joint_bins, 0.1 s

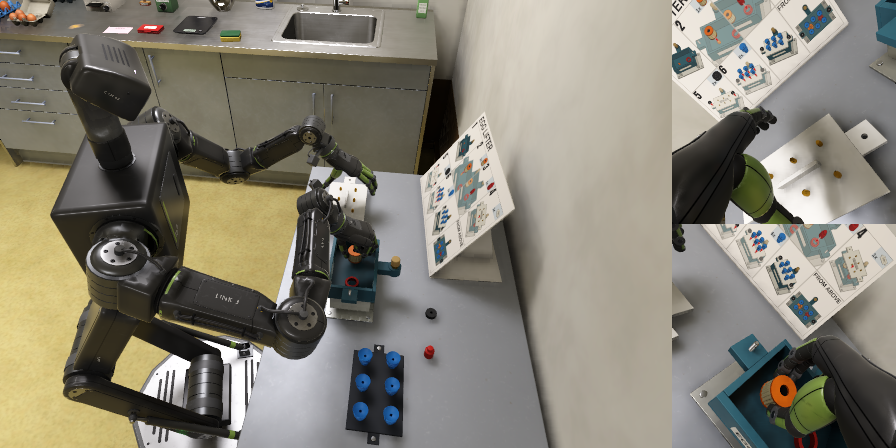R joints 73 21 -81 104 39 -87 76, 503 -7 89, 0 0 -100, 100 6 0, 27, tips 15 24 124, 24 66 125, 6 65 125, -10 43 56, -22 42 51. L joints 29 29 -11 105 36 -88 2, 528 255 71, 1 1 -100, -96 29 0, 96, tips 15 29 113, 21 -123 113, 4 -123 115, -13 -124 111, -29 -118 91. Torso joints 447. Base. Camera 329 -750 938, 11 70 -70, 99 -15 1

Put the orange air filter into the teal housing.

127 128 127 128 127 129 128 31 128 128 128 128 128 128 128 128 128 128 128 128 128 128 128 128 128 128 128 128 128 128 255 128 128 128 128 128 128 128 128 128 128 128 128 128 128 128 128 128 128 128
